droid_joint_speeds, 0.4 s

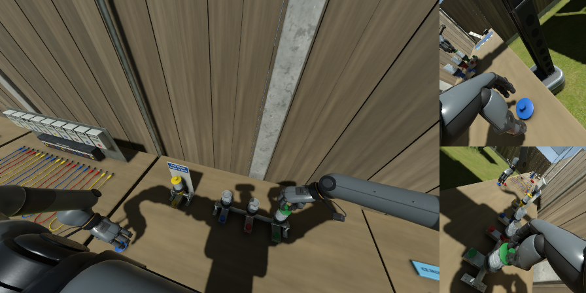R joints 68 72 -94 110 118 -34 -62, 475 -169 204, 1 0 -100, 1 100 0, 7, tips 16 36 123, 25 61 124, 6 59 124, -13 55 120. L joints 6 90 -69 80 153 -51 -145, 179 521 57, 0 2 -100, 0 100 2, 67, tips 17 -5 124, 27 -88 125, 6 -89 125, -16 -88 121. Torso joints 874. Base. Camera 130 24 814, 70 21 -68, 29 -96 0

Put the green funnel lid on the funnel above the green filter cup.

[-0.05, -0.04, 0.00, -0.05, 0.00, 0.02, -0.04, 1.00, 0.002, 0.000, 0.002, 0.000, 0.000, 0.000, 0.000, 0.000, 0.000, 0.000, 0.000, 0.000, 0.00, 0.00, 0.00, 0.00, 0.00, 0.00, 0.00, 0.30, 0.000, 0.000, 0.000, 0.000, 0.000, 0.000, 0.000, 0.000, 0.000, 0.000, 0.000, 0.000, 0.000, 0.000, 0.000, 0.000]
